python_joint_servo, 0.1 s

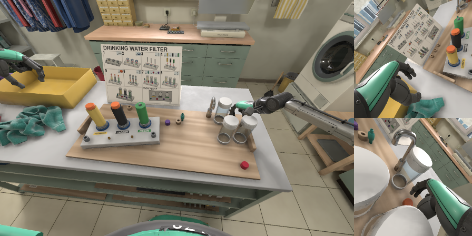R joints 61 51 -72 84 71 -43 1, 573 -223 895, 0 0 -100, 87 50 0, 44, tips 15 17 124, 24 77 126, 6 77 125, -10 40 66, -22 39 59. L joints 79 77 -59 51 107 -81 -57, 470 609 1115, 0 0 -100, -86 50 0, 44, tips 14 -17 124, 24 -76 125, 6 -76 125, -10 -40 66, -21 -39 59. Torso joints 335. Base. Head 7 45. Camera 99 10 1391, 67 9 -74, 12 -99 -1
right.servo_j([1.057, 0.894, -1.264, 1.462, 1.231, -0.752, 0.026])
right.gripper.move(0.044)
right.move_thumb(0.015, 0.017, 0.124)
right.move_index(0.024, 0.077, 0.126)
right.move_middle(0.006, 0.077, 0.125)
right.move_ring(-0.010, 0.040, 0.066)
right.move_little(-0.022, 0.039, 0.059)
left.servo_j([1.379, 1.339, -1.034, 0.897, 1.873, -1.420, -0.993])
left.gripper.move(0.044)
left.move_thumb(0.014, -0.017, 0.124)
left.move_index(0.024, -0.076, 0.125)
left.move_middle(0.006, -0.076, 0.125)
left.move_ring(-0.010, -0.040, 0.066)
left.move_little(-0.021, -0.039, 0.059)
torso.move(0.335)
base.move(0.000, 0.000, 0.000)
head.move(0.125, 0.784)

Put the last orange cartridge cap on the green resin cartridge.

right.servo_j([1.034, 0.876, -1.268, 1.428, 1.227, -0.722, 0.010])
right.move_thumb(0.015, 0.017, 0.125)
right.move_little(-0.021, 0.038, 0.059)
left.move_thumb(0.014, -0.016, 0.124)
left.move_index(0.024, -0.076, 0.126)
left.move_middle(0.006, -0.077, 0.125)
